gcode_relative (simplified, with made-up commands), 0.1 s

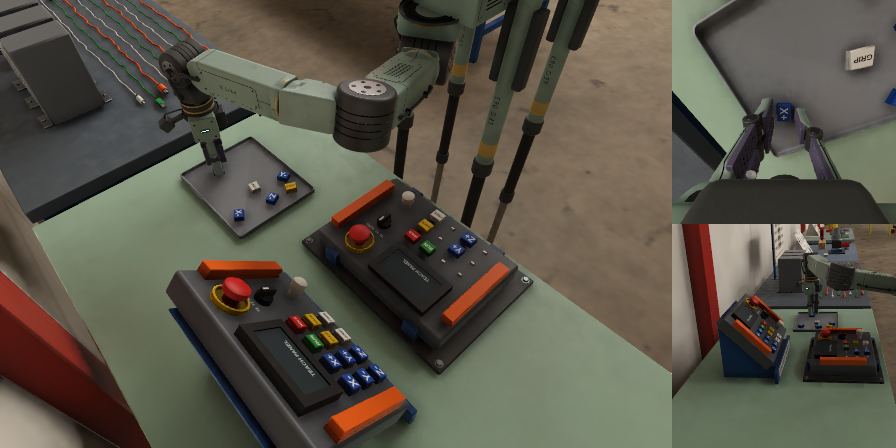R 676 -206 35, 0 0 -100, 41 91 0, 27. Base. Camera 962 545 716, -41 -49 -77, -74 67 -3

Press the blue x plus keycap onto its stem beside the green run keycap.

G91 G1 X-0.3 Y0.4 Z-2.8
